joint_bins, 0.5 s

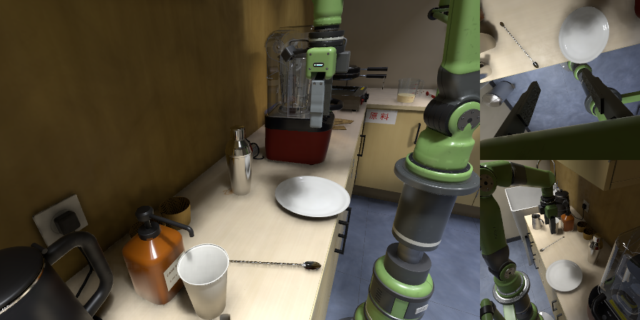R joints -31 2 110 -24 81 7, 255 150 297, -1 -2 -100, 1 -100 2, 78. Camera 158 698 462, 43 -79 -43, -89 -46 -6

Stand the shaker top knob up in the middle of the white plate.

163 192 89 124 120 91 184
